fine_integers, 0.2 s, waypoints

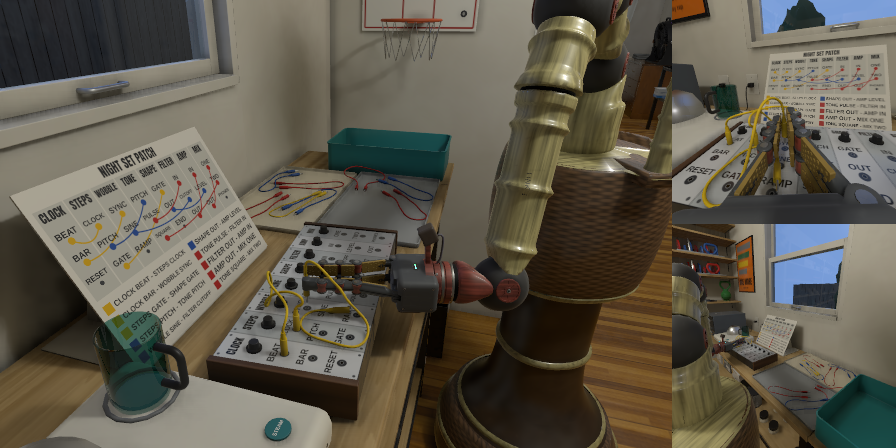R 673 424 952, 99 -12 0, -12 -99 1, 8. Base. Camera 687 1012 1318, -7 -90 -42, -100 8 0
67343,42388,95211,21577,-1165,21547,792,0,0,0

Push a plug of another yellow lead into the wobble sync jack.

67339,42401,94496,21582,-1146,21525,0,16,10,2
